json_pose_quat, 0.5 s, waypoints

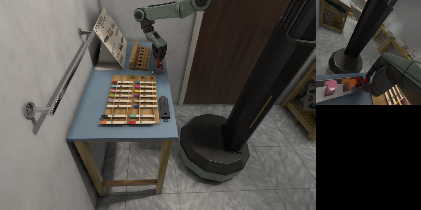R 540 -51 863, 0 0 -100, -91 41 0, 7, tips 19 37 149, 21 74 151, 8 52 90, -13 49 79. Base. Camera 396 947 1415, 9 -71 -69, -98 -18 6
{"arm": {"position": [0.540, -0.051, 0.863], "rotation": [0.001, 0.541, -0.841, 0.000], "gripper": 0.007, "thumb": [0.019, 0.037, 0.149], "index": [0.021, 0.074, 0.151], "middle": [0.008, 0.052, 0.090], "ring": [-0.013, 0.049, 0.079]}, "base": [0.000, 0.000, 0.000]}

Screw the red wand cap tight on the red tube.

{"arm": {"position": [0.540, -0.051, 0.861], "rotation": [-0.001, 0.223, -0.975, 0.001], "gripper": 0.000, "thumb": [0.021, 0.049, 0.145], "index": [0.023, 0.061, 0.146], "middle": [0.008, 0.052, 0.084], "ring": [-0.013, 0.049, 0.074]}, "base": [0.000, 0.000, 0.001]}
